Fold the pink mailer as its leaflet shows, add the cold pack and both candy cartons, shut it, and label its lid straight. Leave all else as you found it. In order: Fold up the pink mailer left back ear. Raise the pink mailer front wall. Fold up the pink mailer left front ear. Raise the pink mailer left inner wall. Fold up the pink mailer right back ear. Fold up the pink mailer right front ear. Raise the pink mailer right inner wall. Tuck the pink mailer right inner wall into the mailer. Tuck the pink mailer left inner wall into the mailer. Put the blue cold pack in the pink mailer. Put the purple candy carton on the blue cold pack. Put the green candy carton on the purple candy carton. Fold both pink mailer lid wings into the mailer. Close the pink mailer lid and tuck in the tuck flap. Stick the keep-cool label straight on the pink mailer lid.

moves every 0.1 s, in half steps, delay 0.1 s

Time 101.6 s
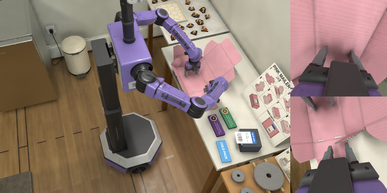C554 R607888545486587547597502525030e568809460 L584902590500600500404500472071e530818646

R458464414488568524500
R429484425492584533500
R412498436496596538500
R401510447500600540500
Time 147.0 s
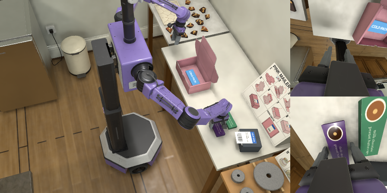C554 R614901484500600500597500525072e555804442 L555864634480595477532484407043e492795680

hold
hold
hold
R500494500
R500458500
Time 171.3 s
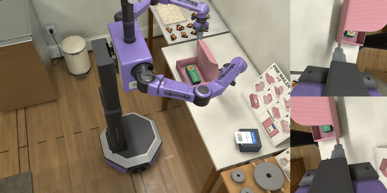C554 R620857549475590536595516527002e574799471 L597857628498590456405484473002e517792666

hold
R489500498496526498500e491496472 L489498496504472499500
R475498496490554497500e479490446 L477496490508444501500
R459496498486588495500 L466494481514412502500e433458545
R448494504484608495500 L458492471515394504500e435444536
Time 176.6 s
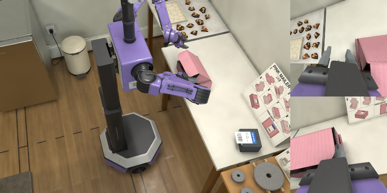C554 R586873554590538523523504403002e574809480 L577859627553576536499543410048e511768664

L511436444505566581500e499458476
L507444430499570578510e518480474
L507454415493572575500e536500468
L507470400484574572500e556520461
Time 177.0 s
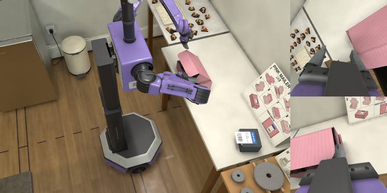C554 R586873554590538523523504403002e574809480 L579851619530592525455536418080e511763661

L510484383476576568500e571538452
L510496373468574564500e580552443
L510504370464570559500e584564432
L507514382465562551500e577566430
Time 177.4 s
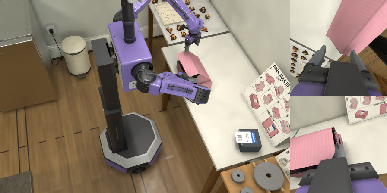C554 R586873554590538523523504403002e574809480 L580847600499600506418503443080e521767654

L501526402471552542500e564564435
L495538429479538528500e547556450
L488552454488522517500e528550471
L488548477493510508500
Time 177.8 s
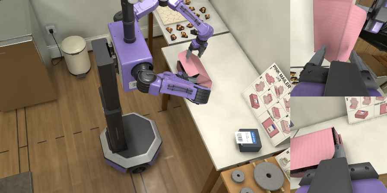C554 R586873554590538523523504403002e574809480 L581852585476597494408475470080e533777643

L490534490
hold
L499504498500500500500
hold
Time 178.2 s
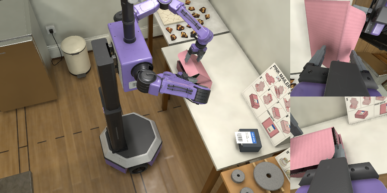C554 R586873554590538523523505403002e574809480 L579857583474596493408473473080e534782641

hold
R500498500500500497510 L496512501
R499498498500500497513 L493524500
R493496498 L492528499
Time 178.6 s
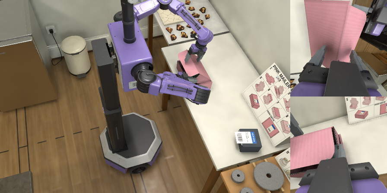C554 R586873554590538523523504403015e574809480 L579858583474596493408473473080e535782641

R482494496 L494522499
R464486489
R450482477e486532468
R463494450e480524443
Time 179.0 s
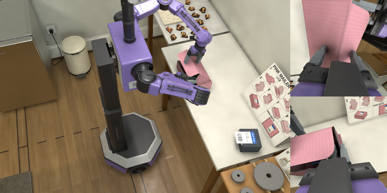C554 R583871553590537523523504403015e574810479 L579861582474596493408473473081e535783641

R494512425498502501500
R540526410493504510500
R573530411484508522500
R605522427471512542500
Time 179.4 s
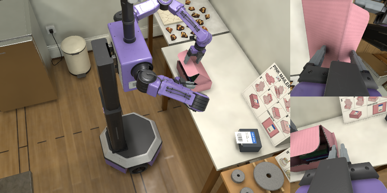C554 R583873542589540521522503402015e571810470 L579861582474596493408473473081e535783641

R618510444461516559497
R612500473461512574500e490382483 L498502501
R590494497469506586495
R556494528485496594500
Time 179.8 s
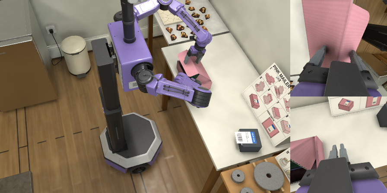C554 R601876533573568504516489402004e570791463 L579861582474596493408473473081e535783641

R530492550503488598495e498460511
R507498570520482597500e505494514
R493504578534480592500e510530510
R481518579549482583500e508562497
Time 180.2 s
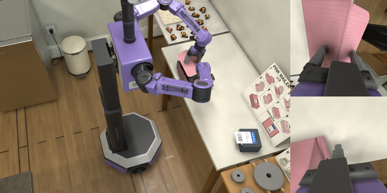C554 R606875540528596507525500403000e570782465 L578861582474596493407473473081e535783642

R475530574559486569500
R477540557551492549500
R483542540536496528500
R488540521
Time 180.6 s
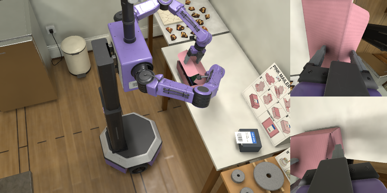C554 R603879551492593536526536410000e571792465 L578861582474596493408473473081e535783642

R490534510
R494522502
hold
hold
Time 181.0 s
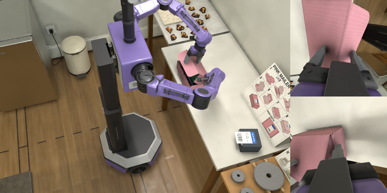C554 R603883553489591541525542413000e571797465 L578861582474596493408473473081e535783642

hold
R496512498 L500508500503500490497
R496514498 L500516500506500481493
L497524500510500470500
L497526500511500464494e488484517
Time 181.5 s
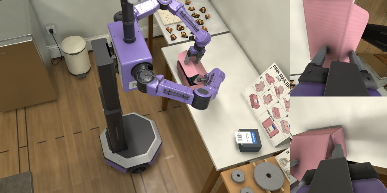C554 R603883553489591541525543413000e571797465 L578862582478597494407477473074e534783642

L497528500513500458500e488484517
L500528500513502453492e488480514
L503526500514502455500e492480506
L507520502511502457490e494478499
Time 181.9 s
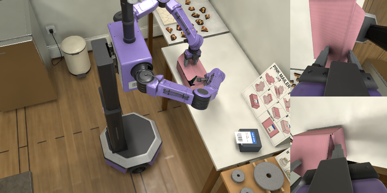C554 R603883553489590541525543413000e571798465 L578866582500600501404501472061e532780645

L507518502510500463490e498480491
R496514498 L507516502509500466500e500482490
L507516502510500467500e503490488
L506518501510500470500e506494485
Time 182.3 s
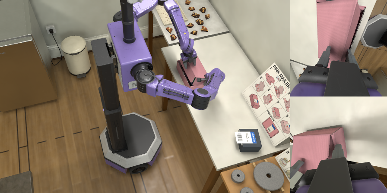C554 R603883554489590541525543413000e571798465 L578869582523597507407524473051e532776644

L503522500508500471500e508496481
L500524500508500474500
L497526500508500477500
L494526499507500480504
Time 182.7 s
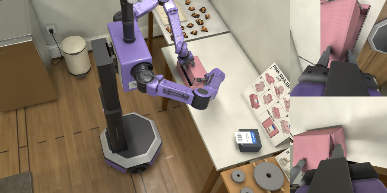C554 R603883554489590541525543413000e571797465 L578872582538592512412540474051e533775641

L494524499505500484500
L494520499502502493500
L489514498494500519496
L480508497488500544500e491508524
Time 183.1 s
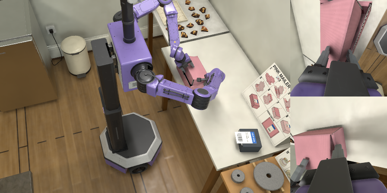C554 R603883554489590541524543413000e571797465 L577875582548587514417550476056e534776638

L476508495487500550504e492514526
L477512492489500538519
L480520493494500522500
R498512497 L484524492496500511507
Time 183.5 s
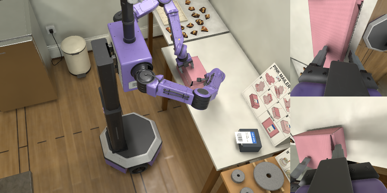C554 R603883554489590541525543413000e571798465 L573877581528596509408529474073e533778642

R499498488 L485526494496500511500
R502482476498502501500 L489526496495502514505
R511466444502522499500e470482440 L493522498495500516500
R519454416505544496510e449476405 L497520500496500515500
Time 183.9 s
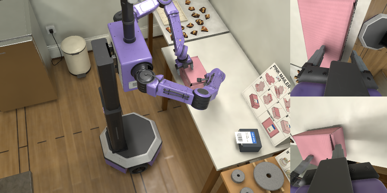C554 R603883552489591541524542413000e571797464 L571880580522597507406523473085e534780642

R527452382507570492500e425474379 L497516500497500512500e503512498
R530452363510584490505e403478370 L498514501499500508500e503516500
R532454352513594490500e387492375 L500512500499500506500
R532454349513596490505e376508383 L500510500
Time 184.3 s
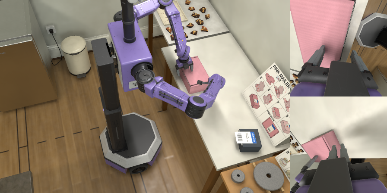C554 R607875536505589545498545411015e561793447 L571883580515599505405515473086e534782642

R532454346513598490500
R534456345513598490506
R534456342513598490500
R533456340513598490505
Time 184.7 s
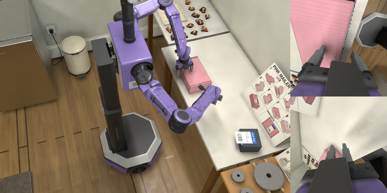C554 R612867511534585541456553428026e540795429 L571884580514599505405514473085e535784642

R531454337511598492500
R531454337510596490504
R527458345508590491500
R524464362508582491500
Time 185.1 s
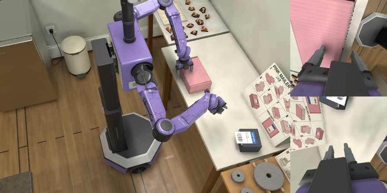C554 R617860486556580522428560464035e522800422 L571884580514599505405514473085e535784642

R517472392505564494500
R512480426504544495500
R508490457500524497500
hold
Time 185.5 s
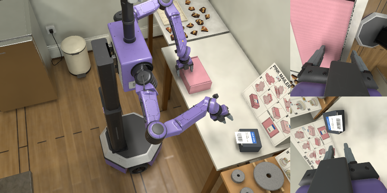C554 R620854467564577502423564497035e514803421 L571884580514599505405514473085e535784642

hold
hold
R500500500
hold
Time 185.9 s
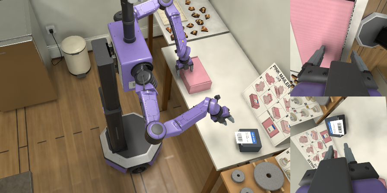C554 R620854464564577499423564500035e514803421 L571884580514599505405514473085e535784642

hold
R510534483500502480500 L500474500
R518566467500502460500 L501450502500500500497
R519584461500500453500e461536501 L502438506500494503500
R512576466499498456500e462552506 L498448511500488503500
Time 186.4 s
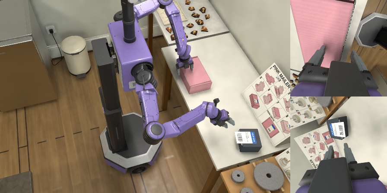C554 R622860461573569497431573501035e512804421 L571880581514599504405514473082e534782642

R508562471499498461500e455578513 L498460517499484506500
R511558472499500466500e438630537 L499466526498478507490
R526560478499498468500e434682572 L499466548496458511500e475482534
R540562487501498474500e454696599 L497466572493436518489e465482546
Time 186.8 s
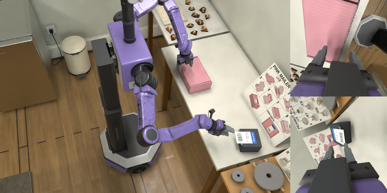C554 R624870455586552497448586500035e505815423 L571873583510599505408511464072e531777645

R560558500501498482500e500652590 L495468594491416522500e455482556
R568546507e537590562 L495470606491406524489e451482559
R563534508 L495474611490400527500e447486559
R550524503 L495474611490398527489e446488555
